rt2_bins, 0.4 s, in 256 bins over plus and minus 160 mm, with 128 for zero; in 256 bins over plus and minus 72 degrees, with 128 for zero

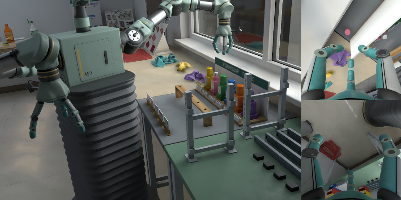R 437 -284 238, 0 0 -100, 0 100 0, 142, tips 0 -82 147, 71 41 147, -71 41 147. L 110 779 209, -1 -4 -100, 76 -65 2, 43, tips 0 30 147, 25 -15 147, -26 -14 146. Base. Camera 1283 -484 620, -79 50 -37, 56 82 -9

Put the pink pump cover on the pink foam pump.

0 128 128 128 128 128 128 0 128 128 128 128 128 128 128 128 128 122 139 121 127 128 145 178 128 128 128 128 128 128 128 128 128 128 128 128
